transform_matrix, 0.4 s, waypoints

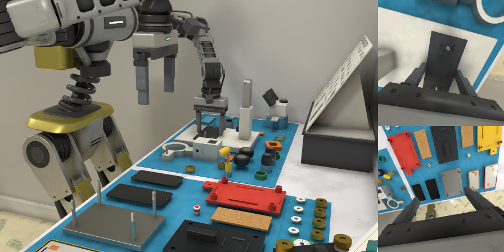R 380 -300 1037, 0 0 -100, 0 -100 0, 110. L 317 263 781, 0 0 -100, -100 -1 0, 71. Base. Camera 723 -1021 1211, -34 89 -30, 93 36 1
right matrix: 1.000 0.000 0.000 0.380 0.000 -1.000 0.000 -0.300 0.000 0.000 -1.000 1.037; gripper: 0.110
left matrix: 0.006 -1.000 -0.005 0.317 -1.000 -0.006 0.003 0.263 -0.003 0.005 -1.000 0.781; gripper: 0.071
base: 0.000 0.000 0.000

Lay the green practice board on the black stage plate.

left matrix: 0.007 -1.000 -0.004 0.318 -1.000 -0.007 0.003 0.263 -0.003 0.004 -1.000 0.783; gripper: 0.082
